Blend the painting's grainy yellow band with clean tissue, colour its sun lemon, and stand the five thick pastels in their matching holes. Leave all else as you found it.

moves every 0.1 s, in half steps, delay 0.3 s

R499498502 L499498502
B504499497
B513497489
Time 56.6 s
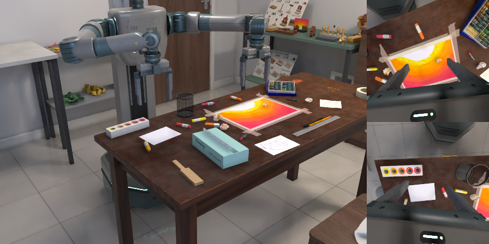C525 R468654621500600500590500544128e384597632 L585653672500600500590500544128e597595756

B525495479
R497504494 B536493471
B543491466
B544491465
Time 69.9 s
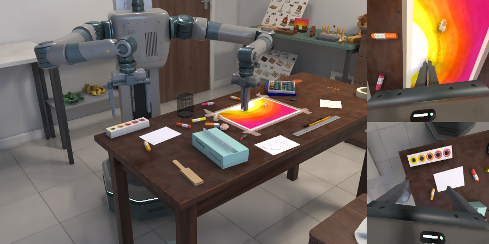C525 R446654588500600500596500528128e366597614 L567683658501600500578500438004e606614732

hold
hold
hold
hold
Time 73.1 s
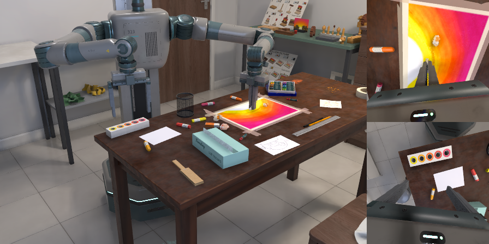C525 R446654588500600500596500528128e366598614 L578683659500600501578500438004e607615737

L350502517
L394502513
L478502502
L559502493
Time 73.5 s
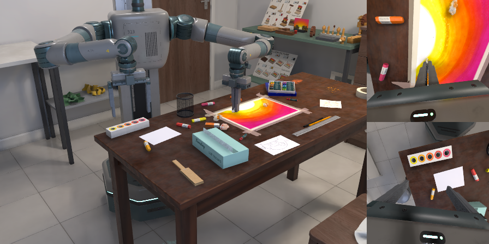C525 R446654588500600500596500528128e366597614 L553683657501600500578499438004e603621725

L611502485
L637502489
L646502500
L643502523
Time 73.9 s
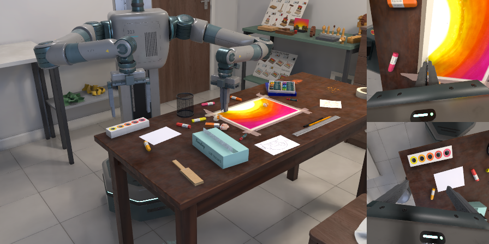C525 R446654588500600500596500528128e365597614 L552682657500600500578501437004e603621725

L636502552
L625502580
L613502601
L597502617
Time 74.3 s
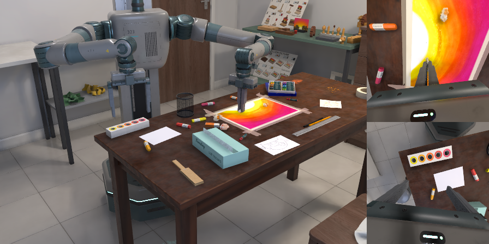C525 R446654588500600500596500528128e365597614 L573682656499600500578501438004e607616737

L579502629
L557502640
L537502649
L518502631
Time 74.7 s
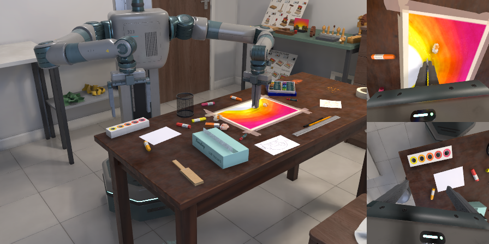C525 R446654588500600500596500528128e365598614 L590682671499600499578500438005e609609757

L506502590
hold
hold
hold
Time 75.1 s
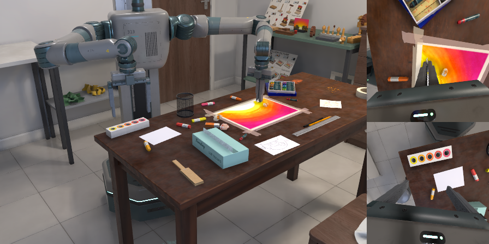C525 R446654589500600500596500528128e366598614 L596682691500600499578499438005e607598776

L498502510
hold
L499502485
L501502442
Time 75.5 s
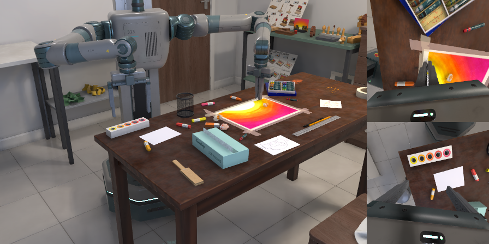C525 R446654588500600500596500528128e366598613 L596682694500600499578500438005e607597778

L493502401
L479502372
L454502364
L432500366
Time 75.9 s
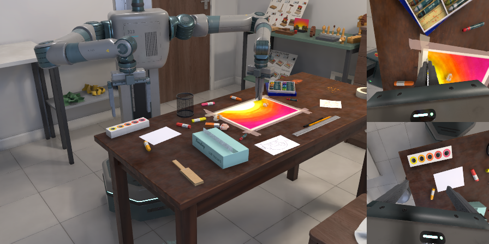C525 R446654589500600500596500528128e366598614 L597682690500600500578500438004e608601771

L412500378
L395500389
L379500408
L364500435
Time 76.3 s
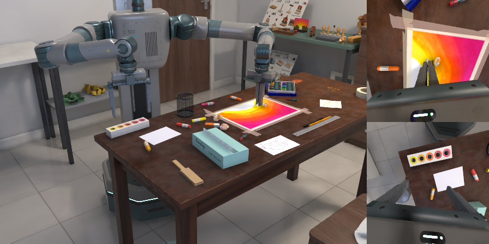C525 R446654588500600500596500528128e366598614 L590683670500600501578501438004e608613749

L354500467
L350502496
L349502515
L348502527
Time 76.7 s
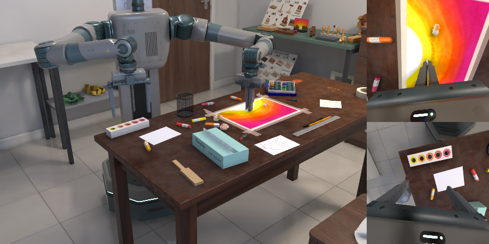C525 R446654588500600500596500528128e366597614 L572683656501600500578500438004e605621732

hold
L478502507
L557502490
L607502483
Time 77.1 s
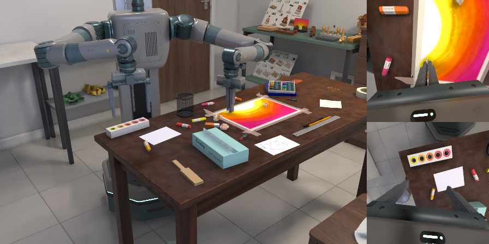C525 R446654588500600500596500528128e366597614 L549683657501600499578499438004e601626721

L632502486
L640502494
L639502513
L632502540
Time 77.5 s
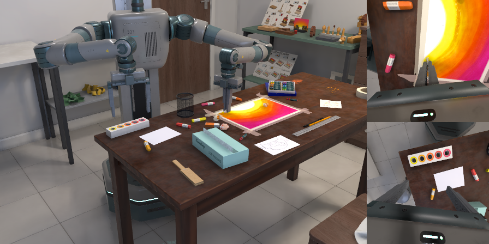C525 R446654588500600500596500528128e365597614 L555682655499600500578501437004e603624726

L624502567
L614502587
L602502603
L588502616
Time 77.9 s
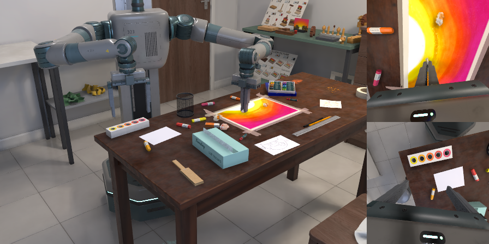C525 R446654588500600500596500528128e365597614 L576682657499600500578501438004e607619739

L571502626
L553502634
L532502639
L509502638
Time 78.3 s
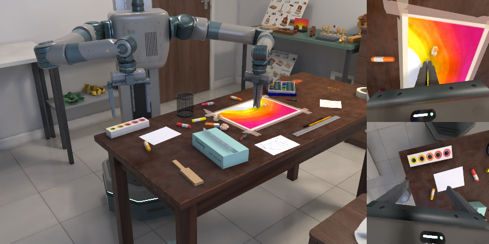C525 R446654588500600500596500528128e365598614 L592682672499600499578500438005e609610759

L493502591
L484502513
L482502442
L480502402
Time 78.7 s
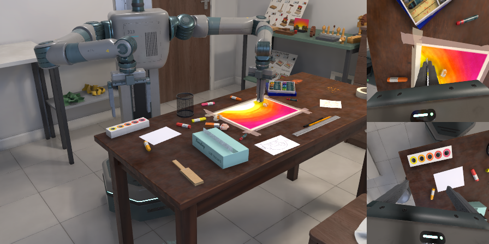C525 R446654588500600500596500528128e366598613 L597682692500600499578499438005e607597777

L474502389
L461502395
L467500436
L490500503
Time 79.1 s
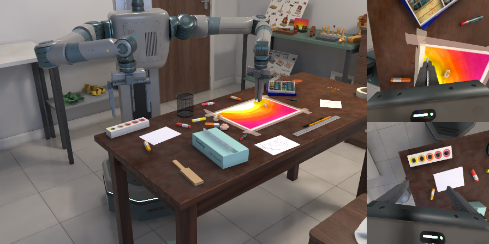C525 R446654588500600500596500528128e366598613 L595683685500600501578501438004e608606766

L506500567
L509500611
L502500612
L497502580
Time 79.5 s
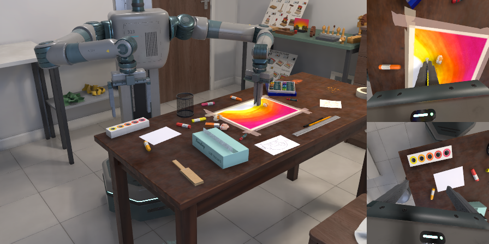C525 R446654588500600500596500528128e366598614 L591683676500600500578500438004e609609761

hold
hold
hold
L496502509
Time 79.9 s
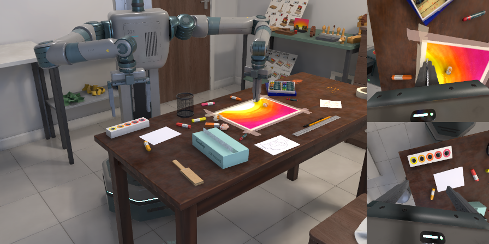C525 R446654589500600500596500528128e365598614 L592682690500600499578499438004e607600774

hold
L506486507
L522458504
L550436498502498501500
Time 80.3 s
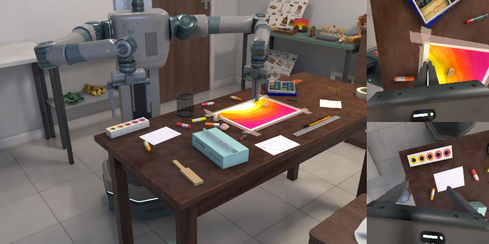C525 R446654588500600500596500528128e366598613 L592682691500600499578499438004e607599774

L580428492500498500500
L604436486
L622452485500498500500
L629466483
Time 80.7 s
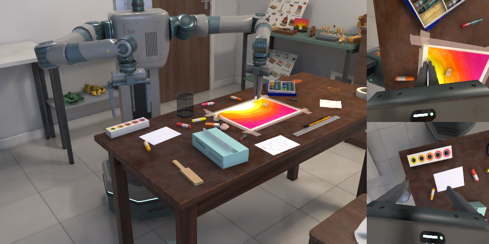C525 R446654588500600500596500528128e366598613 L597676691500600500578500438004e607598775

L633478483499498497500
L635488483
L635498483500498496500
L633508483
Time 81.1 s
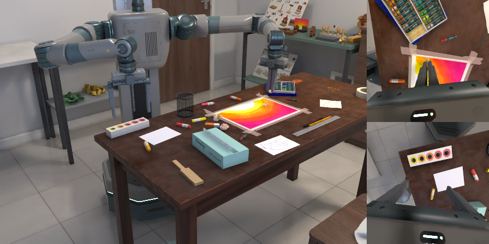C525 R446654588500600500596500528128e365598614 L618669688498600500579501439004e608599772

L624518484501498498500
L613526486
L597534488501498498500
L578538492500498496500e502524445
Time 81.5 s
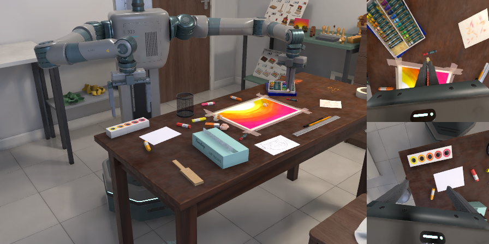C525 R446654588500600500596500528128e365598614 L637669685499600500580501439004e609605764

L560544493500498496500e498524456
L540542496e498520467
L524540499e499516474
L511530500e498516484
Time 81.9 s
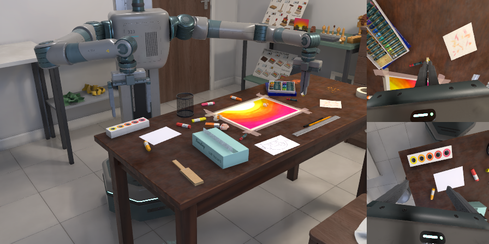C525 R446654588500600500596500528128e365598614 L653675683498600500580501440004e609609755

L504516500e497512490
Le499506491
hold
L497498501
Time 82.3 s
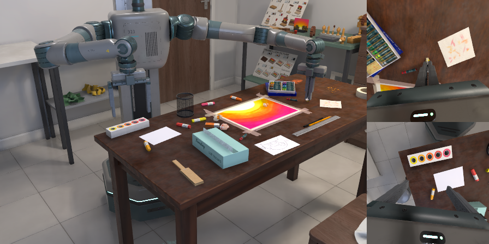C525 R446654588500600500596500528128e365597614 L657681683500600500580500440004e609612753

hold
hold
R462494520 L497498501500500500540
R427490538 L497492501
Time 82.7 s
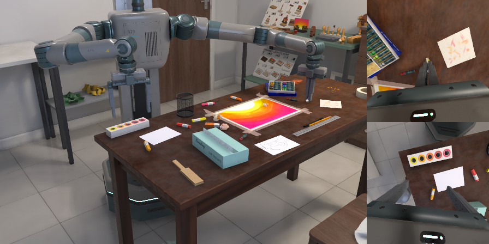C525 R446654588500600500596500528128e365597614 L657682683500600500580500441004e609611753

R393484555 L496470500501500498500
R377480564 L490442498503502497500
R373476567 L465424491507506494500
R373474567 L435418479513508490492
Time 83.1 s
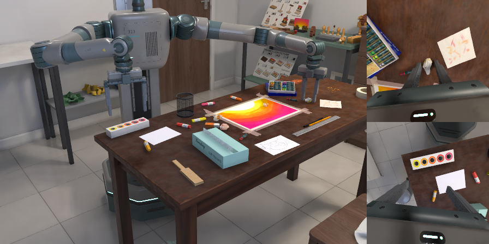C525 R438653593500600500596500528128e356597616 L657681682500600500580500440044e609611753

R379474565 L405426468516512487500
R384474560 L385438460518514486500
R395476556 L371450457519514484500
R406480549 L365460455519514484500
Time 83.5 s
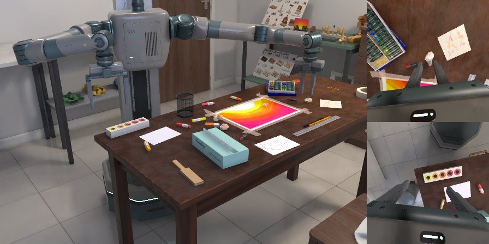C525 R418649603500600499596500528128e337597624 L649669680504600505578500437036e609609753

R420482542 L362468453519514484500e495508429
R435486535 L362472453519514484500e494494421
R456490524 L362476451519514484500e493480414
R475494514 L362480451517514483500e489470401
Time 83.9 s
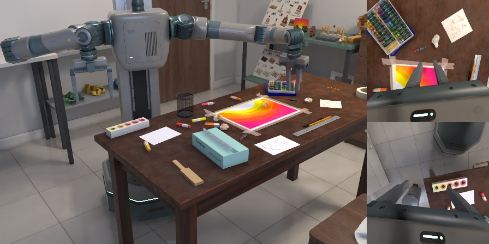C525 R401645612500600500596500528128e322596633 L626662671516598516572499431036e609610746

Re495492507 L360484450517514483500e483460393
L360486452517516483500e476446379
L362486453518516481500e468438372
Re503498499 L361488455516514480500e457434366
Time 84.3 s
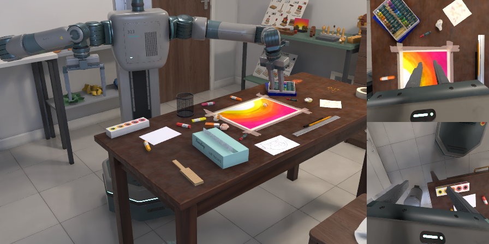C525 R397645614500600500596500528128e318595637 L607659664525594522567499426036e607606732

Re503498499 L363492456516514480500e445436359
L363494454516514480500e433440356
L362498453514514482500e416442350
L360500452514514482500e398432347
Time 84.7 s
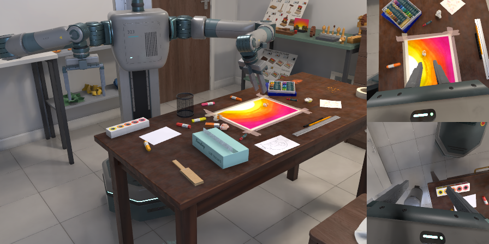C525 R397645614500600500596500528128e317594637 L585658656538588528560500420036e601596711

L360502452514514482500e380422349
L362504453512514479500e360416352
L363506454512514479500e337418356
L363510454512514479500e318422366
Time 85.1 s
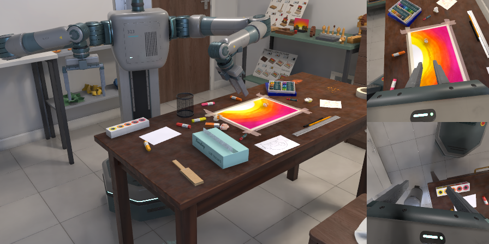C525 R397645614500600500596500528128e317594637 L562658648549581532554500416036e587586687

L366516453511514478500e311448378
L368520453511514478500e318488393
L375526456508514479500e331516411
L386532462509512482500e335520428
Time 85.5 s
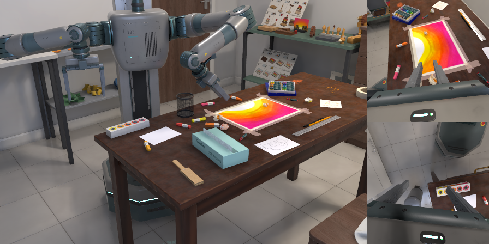C525 R397645614500600500596500528128e317594637 L541660640561572533547500412036e560573665

L403538467506512485500e353528443
L420542473505510487500e375538456
L443544482504508489500
L464542488504506491500
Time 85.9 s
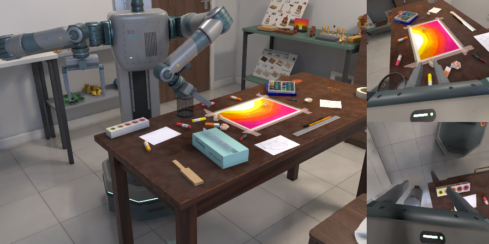C525 R397645614500600500596500528128e318594637 L522665633571563532541500409036e533575652

L482532495
hold
L497506501
hold
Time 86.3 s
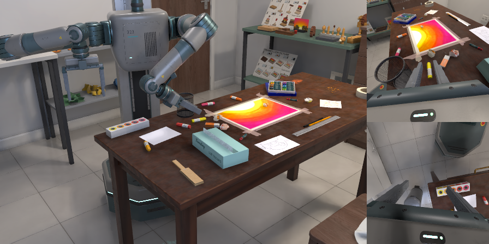C525 R397645614500600500596500528128e318594637 L514671631576557531538500407036e521582648

hold
hold
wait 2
R503496503 L503498503
R502496505 L504498506
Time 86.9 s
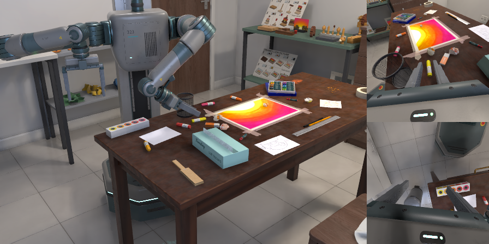C525 R397645614500600500596500528128e318594637 L514672630576557531537500407036e520583647

hold
hold
R501496503
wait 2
L502518501500502500500
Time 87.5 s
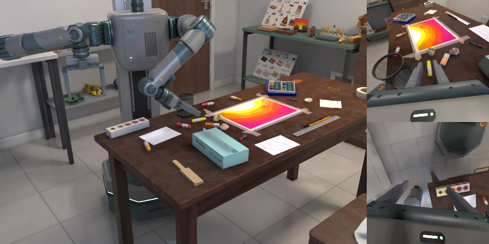C525 R397644614500600500596500528128e318594637 L514672631576557531537500407036e520583647

L504536500
L504546501
L504542501
L501530503
L501518503
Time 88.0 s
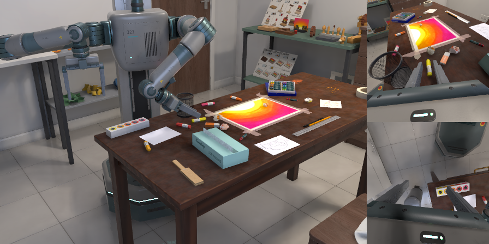C525 R397644614500600500596500528128e318594637 L514677631576557530536500407036e520586647

L501510503
hold
hold
L499498502498500499491
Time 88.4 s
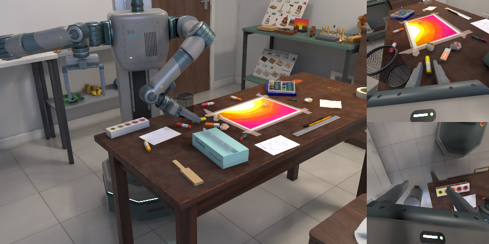C525 R397644614500600500596500528128e318594637 L514681631576557530536500407036e520589647

L499498502
hold
hold
L502498501500500500473
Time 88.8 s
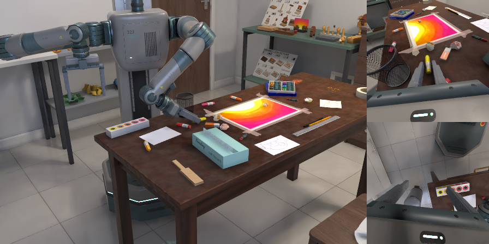C525 R397644614500600500596500528128e318594637 L514681631576557530536500407027e519590647

hold
hold
hold
L503496503499502502500
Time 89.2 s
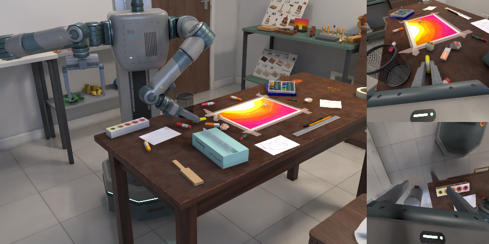C525 R397644614500600500596500528128e318594637 L514681630577557530536500407016e519590647

L505484504496510511500
L508468507493520523500e551436518
L515458512490526532500
L520454516490530537500
L524456520492530538500
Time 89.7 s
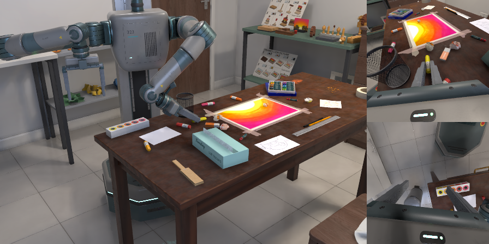C525 R397645614500600500596500528128e318594637 L515679631575561525532500405016e523586648

L528458522494532538500
L531462525496532539500
L534466528496532537500
L535470531498532538500
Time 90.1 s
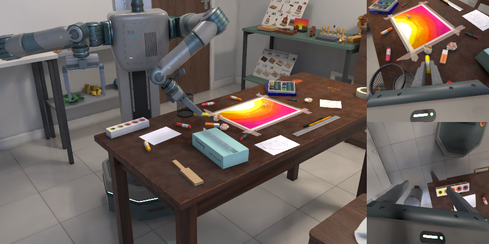C525 R397644614500600500596500528128e318594637 L518673633564576510515500401016e539573655

L537472531500530539500
L537474531502532539500
L539478532505532538500
L539480532505532538500
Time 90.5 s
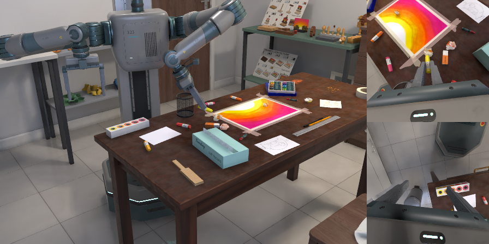C525 R397644614500600500596500528128e318594637 L524668637547588499498500400016e560566667

L541482533507532537500e611508613
L541484533509532538500
L541486533509530538500
L540488535512530537500
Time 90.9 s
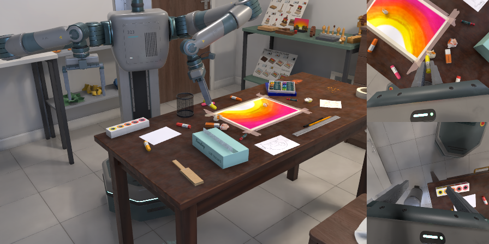C525 R397644614500600500596500528128e317594637 L530665642527596495480500402016e579566685

L540490535512532537500
L540494535514532535500
L540496535517532534500
L540498535517532534500
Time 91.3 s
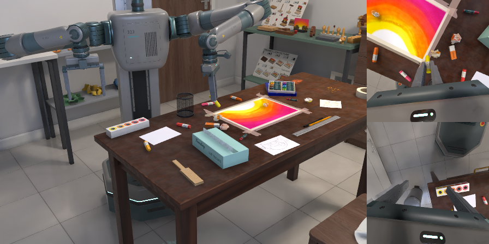C525 R397644614500600500596500528128e317594637 L536663647506600498464500407016e593570702

L540500535519532533500
L540506535520532531500
L538508534522532532500e512530518
L536514533523532530500
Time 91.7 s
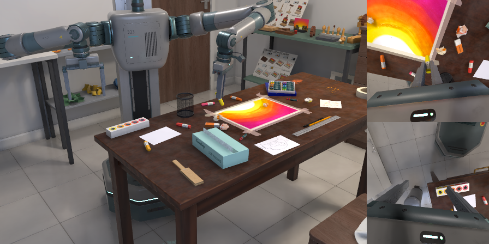C525 R397644614500600500596500528128e317594637 L543663653487599508448500415014e600577714

L535518533525532531500
L532528529526532527500
L527534525526532527500
L519538518526530523500
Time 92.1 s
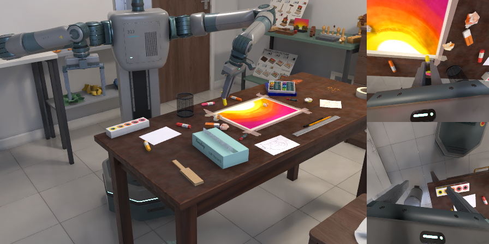C525 R397644614500600500596500528128e317594637 L549665658473593523434500425014e602582717

L510536513523526519500
L503524508515518512500
hold
hold
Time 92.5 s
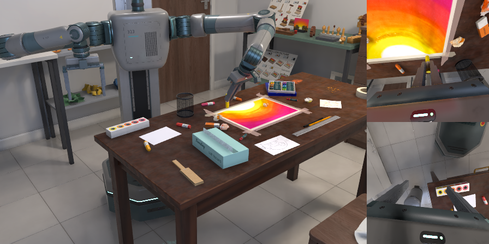C525 R397644614500600500596500528128e317594637 L553670661466585541422500437014e601588710

L501500503
hold
hold
hold
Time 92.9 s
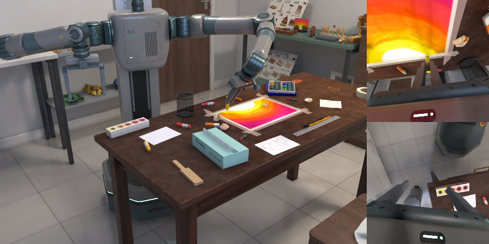C525 R397644614500600500596500528128e317594637 L553672661466582546420499440014e600590708

hold
L497498501
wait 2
L501500498
L504504495
L505506493
L502506494
L517506511
